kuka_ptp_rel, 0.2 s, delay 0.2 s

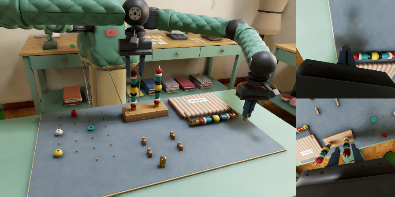R joints 105 42 -95 108 -78 91 -103, 735 -132 208, 0 0 -100, -20 -98 0, 37. L joints 90 39 -93 78 -90 87 -162, 935 267 57, 0 0 -100, -37 -93 0, 4. Torso joints 566. Camera 1409 -410 500, -79 39 -48, 43 90 4

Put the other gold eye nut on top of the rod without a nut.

R: PTP_REL {A1 -1.56, A2 -1.30, A3 0.01, A4 -4.16, A5 -1.18, A6 -0.18, A7 -7.19}
R: GRIP(29.0)
L: PTP_REL {A1 1.51, A2 -0.46, A3 0.79, A4 3.38, A5 0.96, A6 1.80, A7 11.83}
L: GRIP(0.4)
